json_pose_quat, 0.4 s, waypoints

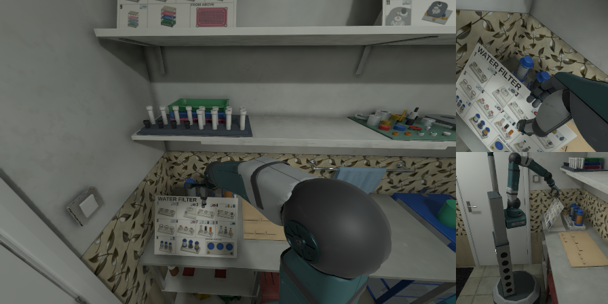R 507 126 327, -11 22 -97, 98 -11 -14, 37, tips 15 21 124, 21 73 126, 5 73 125. Base. Camera 26 148 847, 83 -23 -50, -27 -96 0
{"arm": {"position": [0.507, 0.126, 0.327], "rotation": [0.120, -0.744, -0.657, -0.032], "gripper": 0.037, "thumb": [0.015, 0.021, 0.124], "index": [0.021, 0.073, 0.126], "middle": [0.005, 0.073, 0.125]}, "base": [0.000, 0.000, 0.000]}

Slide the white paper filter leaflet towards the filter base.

{"arm": {"position": [0.500, 0.126, 0.328], "rotation": [0.118, -0.741, -0.660, -0.031], "thumb": [0.015, 0.020, 0.124]}, "base": [0.000, 0.000, 0.001]}
